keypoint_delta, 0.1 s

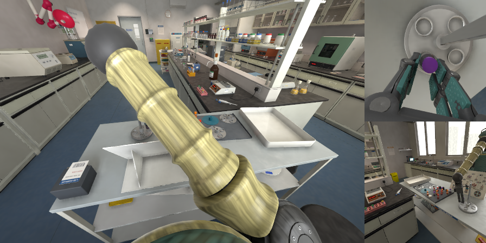R -241 532 713, -15 98 -14, -68 0 73, 28. Base. Head -37 36. Camera 608, 0 59 81, 100 0 0

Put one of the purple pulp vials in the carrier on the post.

R500503500489501512511501489 B500500500
